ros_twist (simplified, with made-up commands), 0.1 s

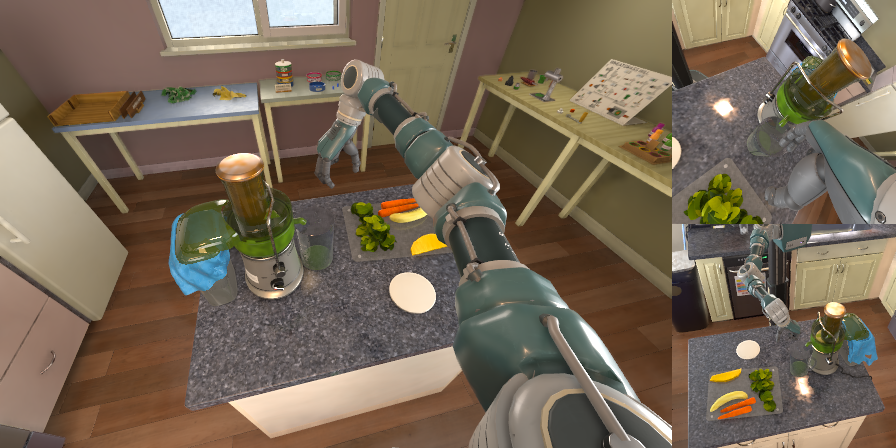R 640 -338 311, -1 -25 -97, 3 97 -25, 62, tips 15 8 124, 24 85 125, 7 85 125, -10 40 66, -22 39 60. Base. Head -28 45. Camera 127 -44 724, 62 -33 -71, -47 -88 0

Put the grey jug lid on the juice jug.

finished: true
